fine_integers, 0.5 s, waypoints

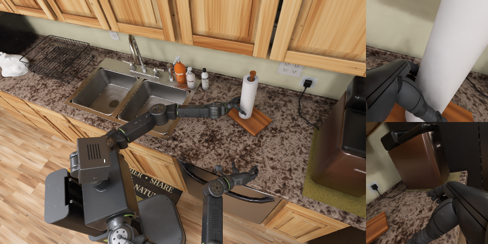R 631 -106 142, 57 68 -47, 79 -62 6, 81, tips 13 -11 103, 18 89 104, 3 90 105, -10 90 102, -23 87 86. L 819 218 88, 76 -42 -50, -51 -86 -6, 81, tips 13 10 103, 17 -89 104, 3 -89 105, -11 -87 102, -23 -84 88. Camera 356 -423 1076, 9 57 -82, 93 -34 -13
63112,-10639,14201,-21324,-10894,-13251,8060,1309,-1065,10304,1829,8866,10442,345,8966,10531,-1044,8991,10201,-2305,8673,8637,81922,21809,8827,24379,-7154,14398,8060,1271,1041,10303,1745,-8899,10402,318,-8863,10538,-1103,-8703,10219,-2310,-8351,8812

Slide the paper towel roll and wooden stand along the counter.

63079,-10586,14229,-21333,-10902,-13252,8060,1286,-1149,10300,1825,8929,10447,350,8984,10528,-1038,8987,10204,-2330,8832,8597,75015,25986,11702,24352,-7159,14392,8060,1255,1163,10343,1813,-8962,10410,324,-9019,10521,-1102,-9009,10220,-2374,-8713,8573
